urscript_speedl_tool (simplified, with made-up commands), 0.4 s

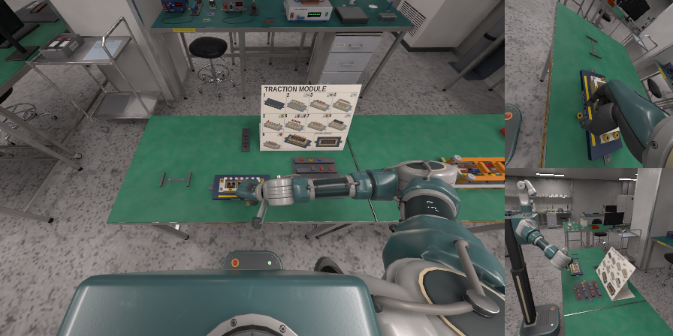R -22 634 214, 0 100 0, -87 0 49, 15, tips 15 26 124, 15 68 126, 6 44 74, -10 40 66, -22 39 59. Base. Head 0 60. Camera 689, 0 87 50, 100 0 0

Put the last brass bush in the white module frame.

speedl(in_tool([0.002, 0.000, 0.022, 0.00, 0.00, 0.00]), a=5)
rq_move(215)
set_thumb([0.000, 0.000, 0.000])
set_index([0.000, 0.000, 0.000])
set_middle([0.000, 0.000, 0.000])
set_ring([0.000, 0.000, 0.000])
set_little([0.000, 0.000, 0.000])
set_base([0.000, 0.000, 0.000])
set_head([0.00, 0.00])
